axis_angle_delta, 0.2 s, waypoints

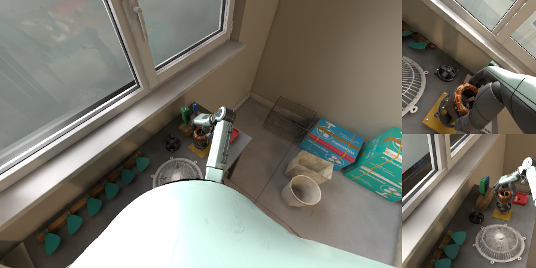R 627 -82 157, 0 0 -100, 75 66 0, 86, tips 20 3 149, 31 108 150, 8 108 150, -14 51 67. Base. Head -8 56. Camera 102 -10 934, 56 -7 -83, -13 -99 0

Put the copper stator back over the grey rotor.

position: 0.0 0.0 -0.3; rotation: 0.10 -0.97 -0.20 0.1; gripper: 7.1; thumb: 0.1 3.0 -0.1; index: -0.1 -1.7 0.0; middle: 0.0 -1.5 -0.2; ring: 0.0 0.0 0.0
base: 0.0 0.0 0.0
head: -0.1 0.0
